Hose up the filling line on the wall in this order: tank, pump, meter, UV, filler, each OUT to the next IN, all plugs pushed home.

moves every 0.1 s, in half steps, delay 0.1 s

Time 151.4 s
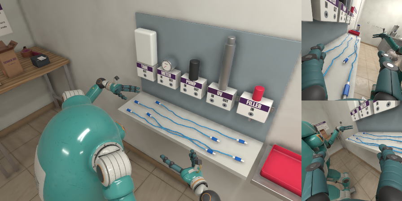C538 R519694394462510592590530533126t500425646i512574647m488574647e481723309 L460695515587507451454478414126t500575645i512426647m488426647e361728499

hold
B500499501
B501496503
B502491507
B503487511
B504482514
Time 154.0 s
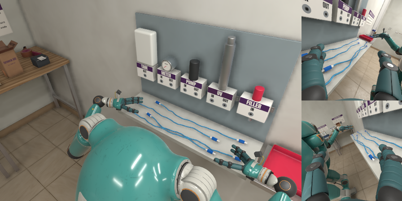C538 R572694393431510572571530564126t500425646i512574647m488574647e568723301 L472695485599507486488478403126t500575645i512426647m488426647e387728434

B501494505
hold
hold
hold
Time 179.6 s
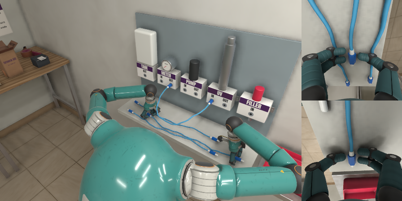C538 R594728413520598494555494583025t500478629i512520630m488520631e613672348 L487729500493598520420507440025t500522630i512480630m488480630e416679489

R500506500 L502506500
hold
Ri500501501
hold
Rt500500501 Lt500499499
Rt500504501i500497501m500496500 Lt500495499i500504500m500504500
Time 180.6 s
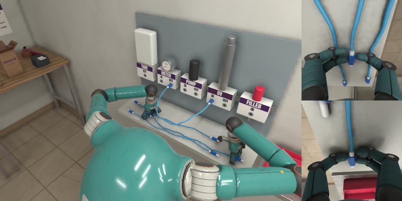C538 R594729413520598495555493583016t500483629i512517630m488516631e613672348 L487729500492598519424506435018t500519630i512483631m488484630e417680489

Rt500497500i500496501m500500499 Li500505500m500505500
Rt500497500i500496500m500501499 L500506500t500501499i500505500m500499500
Ri500496500 Li500505500m500499500
Ri500496501 Li500506500
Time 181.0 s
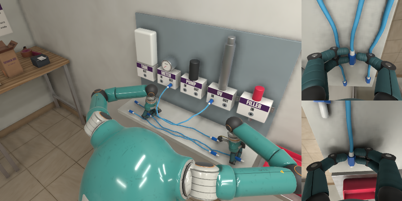C538 R594729413520598495555493583015t500481629i512512630m488515630e613672348 L488729500492598519424507435015t500518630i512486631m488486631e417680489

Ri500496501
Rt500504499i500499500m500498499 Li500506499
Rt500511495i500496497m500492496 Li500506499
Rt500517491i500491495m500488494 Li500503499
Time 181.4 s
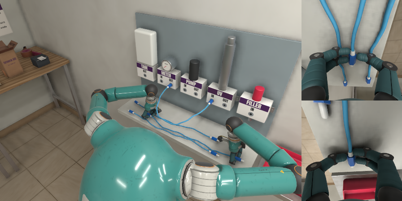C538 R594729413520598495555493583013t500482629i512510629m488515630e613672348 L488729500493598519424507435014t500519629i512490631m488486631e417680489

Rt500517490i500488493m500486493 Lt500492497i500505497m500505497
Rt500516491i500488494 Lt500486493i500510494m500511495
Lt500481489i500514491m500514492
Ri500487494 Lt500483490
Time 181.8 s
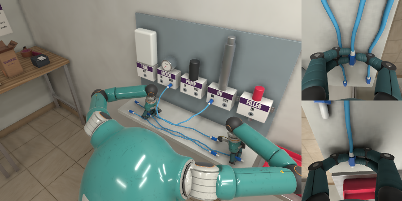C538 R594729413520598495555493583010t500485628i512510629m488514629e613673348 L488729500493598519424507435010t500516628i512491630m488487630e417680489

Rm500486493 Lm500514492
Li500515491
hold
Lt500483490
hold
R498500500 L498500500
R498492500500498500500 L498494500
R495476503502494500500t500515491m500486493 L495484505502504498500
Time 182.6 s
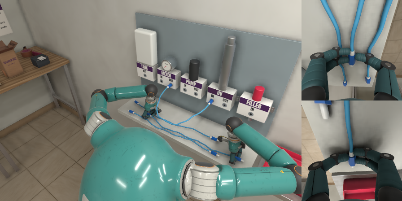C538 R594729413520598494555493583010t500485628i512510629m488514630e613672348 L488729500493598519424507435009t500515629i512490630m488487631e417680489

R491460506502492500500t500511494i500490495m500489495 L488472513503510495500
R481448508505484497500 L479464519505516495500
R471442510509476496500t500512494 L472464524505522493500
R464438512511470496500 L471468520506526489500
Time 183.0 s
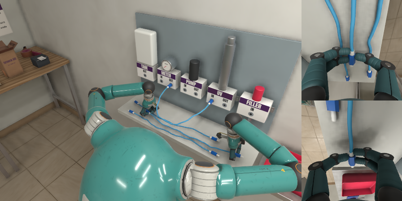C538 R592721414521598498549491587010t500485629i512510630m488514630e613669348 L485723502497598522420511441009t500515629i512490631m488487631e413676489

R458438513511468496500 L474470513507530486500
R452440514511468496500t500513492i500489494m500488494 L482472502507532486500
R447442519512466498500t500512493i500489495m500489495 L489476496505532487500
R444444526510466500500 L496478493505532487500
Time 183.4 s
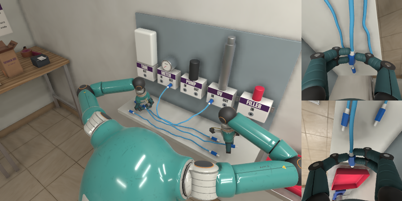C538 R583707417524596513527481594010t500485629i512510630m488514630e613664351 L480716505511596526411521461009t500515629i512490631m488487631e399668484

R445442532510466500500e495462536 L502478489505532485500
R447442539510464500500e494454538 L506478489503532485500
R450442543510464500500e492466540 L507476493502532487500
R451442549511466502500e489478547 L511478496500532488500
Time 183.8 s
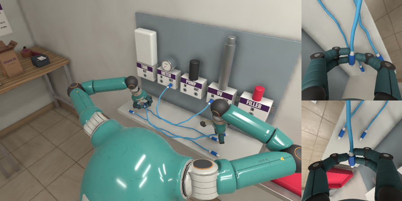C538 R570694424519595526501473596010t500485629i512510631m488513631e612657359 L481711503528593525407532484009t500515629i512490631m488487631e390661479

R454442556511466502500e486480550 L514476497500532488500e483474485
R455446560509464502500 L516476499500532488500
R456448564509464502500 L517472503500532488500
R461454567507464503500 L517474505498534490500
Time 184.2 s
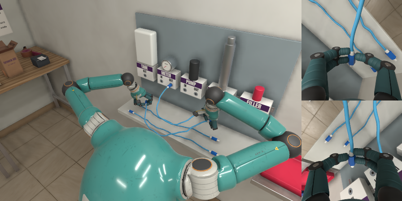C538 R560681436510592537476466591010t500485629i512510631m488513631e609652370 L484706502541590517409540507009t500515629i512490631m488487631e387656477

R463456571507466503500 L520472508498534490500
R466464572507466503500 L521468512496534491500
R468472574507464503500 L522464516496532493500
R470486573507464505500 L524460518499532494500
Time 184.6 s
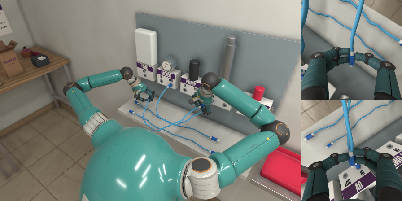C538 R551672451497591542453462579010t500485629i512510631m488513631e603650382 L488699503550586503417547529009t500515629i512490631m488487631e388659478

R474498573507464505500 L524456518499534494500
R479518568507466505500t500513492i500489494 L525452521499534494500
R482534563507468503500 L528452525499532494500
R490544551505474503500t500515491i500488493m500487493e484546524 L526460525499526496500
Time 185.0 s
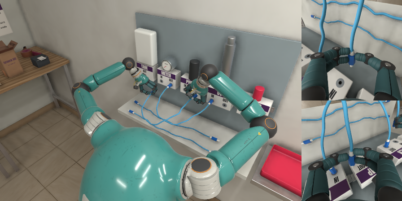C538 R544671467482588543435457562010t500485629i512510631m488513631e598654392 L493689507553584489429551548009t500515629i512490631m488487631e398664484

R495546538505482503500t500513492i500489494m500489494 L523468522500520498500
R500534520504490501500 L515478515500514500500
R502518510502494502500 L510490508
R501508504 L505496505500502500500
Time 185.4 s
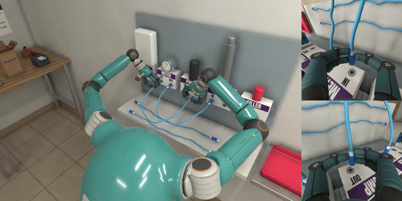C538 R543680476474587543427454550010t500485629i512510631m488513631e595662395 L498682512552583480439553559009t500515629i512490631m488487631e409665489

R500504502
R500502500
hold
hold
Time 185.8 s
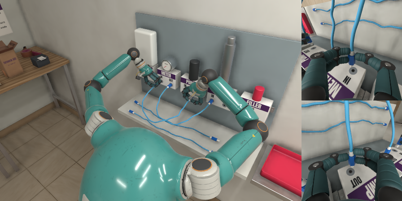C538 R543681477473586543427453550010t500485629i512510631m488513631e595663395 L499681513552583479439553559009t500515629i512490631m488487631e411665489

hold
R505500505500502500500 L504502507500498500500
R510500508498506500500 L507502513500496500500
R515500513498508502500 L511502516498494502500
R517500515498508502500 L514502520498494502500
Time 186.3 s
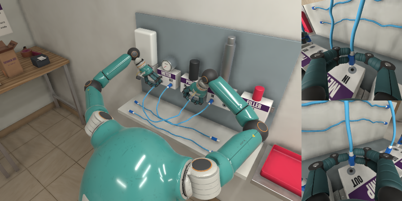C538 R544681478474587543428453551010t500485629i512510631m488513631e595663395 L500682514552583480438553558009t500515629i512490631m488487631e411665490

R515500515498506500500 L514502518500496500500
R511500514 L511500516
R508500511 L510500510
R508500509 L508500509
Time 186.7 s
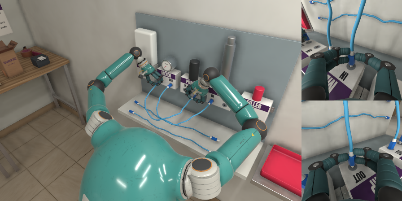C538 R547681481475587543431453555010t500485629i512510631m488513631e594662396 L502682518552583481436553556009t500515629i512490631m488487631e415665491

Rt500514492m500488494
Rt500515491i500487493m500486493
Rt500517489i500486491m500485492
Rt500518488i500485491
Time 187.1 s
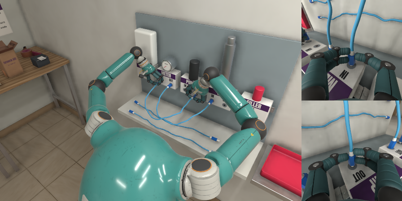C538 R548681481475587543431453555010t500485629i512510631m488513631e594662397 L503682518552583481436553556009t500515629i512490631m488487631e417665491

hold
L503502505
R508502509502500500500 L506502509
R513502514 L509502513
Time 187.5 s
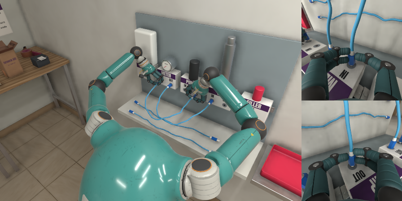C538 R548681481475587543431453555009t500485629i512510631m488513631e594662397 L503682518552583481436553556009t500515629i512490631m488487631e417665491

R516502517504500497500 L511502516502500498500
R516502519504500497500 L514502520504500497500
R519502521504500497500 L517502521504500497500
R519504521 L517502521
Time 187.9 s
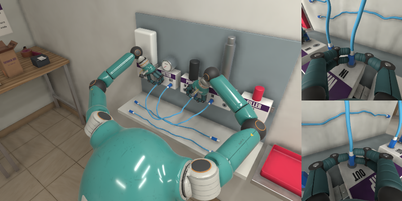C538 R548681482476586544429453553009t500485629i512510631m488513631e594662397 L504682519553583482437553557009t500515629i512490631m488487631e418665491

R519502521 L514502520
hold
hold
R513504514 L511504516
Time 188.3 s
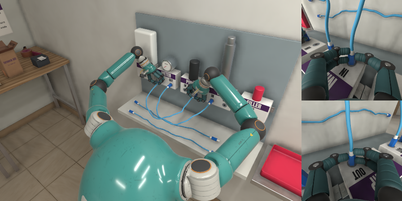C538 R549681483477586545429453553009t500485629i512510631m488513631e594662397 L504682520553583482438553558009t500515628i512490631m488487631e419665492

R513504512 L511504514
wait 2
R508502511 L508502511
R506500507 L506500507500500500500i500516491m500515492
R503500504t500512492i500491494m500490494 L503500504t500489493i500510494m500510494
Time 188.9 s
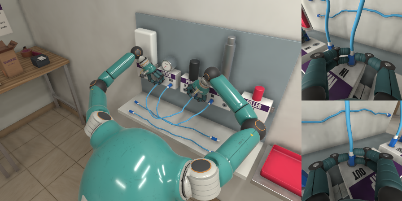C538 R549681483477586545429453553009t500485629i512510631m488513631e594662397 L504682520553583482437553558009t500515628i512490631m488487631e418665492

R500500502t500502498i500502498m500500498 L500500502t500499499i500498498m500500498
Rt500494501i500510500m500507500 Lt500506502i500490500m500493500
Rt500493501i500511500m500508500 L502500502t500507502i500490500m500492500
R500498500t500493501m500507500 L500500500t500507502i500491501m500493501
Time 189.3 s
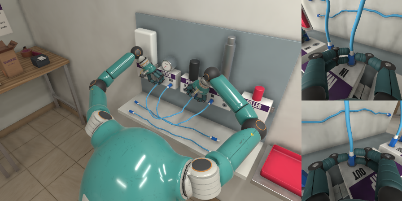C538 R549681483477586545429453553013t500484629i512513630m488515630e594662397 L504682520553583482437552558013t500516629i512487630m488485630e418665491

R497498496t500497500i500504500m500503500 L497500496t500503500i500496500m500497500
R494498491i500501500 L493498493i500499500
R493496487 L490496492
R492490479t500501500 L481490488e474488493
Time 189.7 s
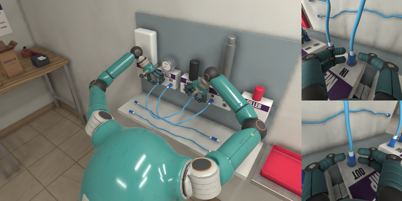C538 R549681483477586545429453553026t500478630i512521630m488521630e594662397 L504682519553583482438553558026t500522630i512479631m488479631e417665491

R490482469 L470482484500498500500
R495470454500506500500 L460476482500494500500
R503464444500514500500 L456476483500488502500
R520460439500522500500 L455478491500480502500
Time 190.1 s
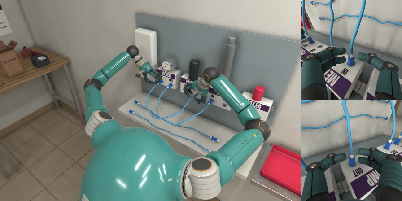C538 R547677476478586546430453554025t500479630i512521630m488521630e597660393 L498678516554583484436552557026t500522630i512479631m488479630e409662489

R536466437498528498500 L457484501500474502500
R547478441496534499500 L465496507501468504500
R552490446496536501500 L470506512501466504500
R557506450496536501500 L474514513501466504500
